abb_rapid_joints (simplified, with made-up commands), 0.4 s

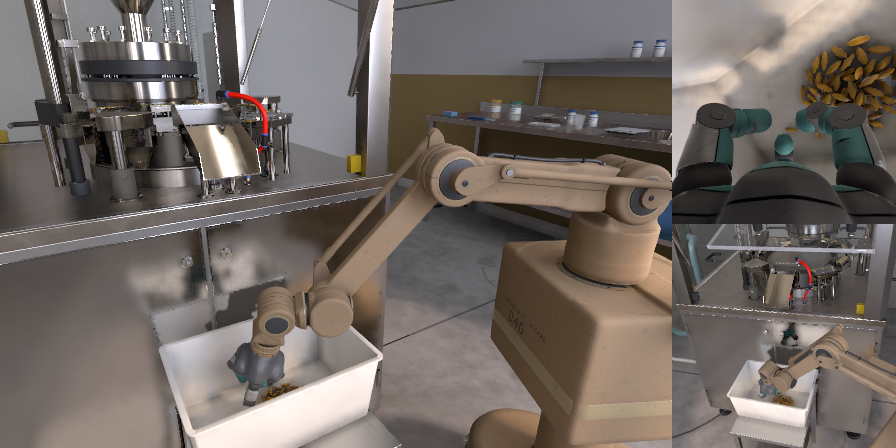R joints -4 83 139 -13 74 -141, 772 11 602, 29 -19 -94, -78 52 -34, 29, tips 0 -25 110, 22 12 109, -22 13 110. Torso joints 24. Camera 652 754 1236, -7 -94 -34, -100 8 0
MoveAbsJ [-4.4,83.5,139.1,-12.7,74.3,-140.5], v10, fine, tool0;
g_MoveTo 29.3;
Set_thumb [0.0,-25.1,109.6];
Set_index [21.5,12.4,109.5];
Set_middle [-21.8,12.6,109.9];
Set_torso [23.6];

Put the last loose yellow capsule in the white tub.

MoveAbsJ [-4.2,77.8,141.2,-12.1,72.9,-140.9], v80, fine, tool0;
g_MoveTo 29.9;
Set_thumb [0.0,-25.5,109.7];
Set_index [22.1,12.9,109.6];
Set_middle [-22.1,13.2,109.9];
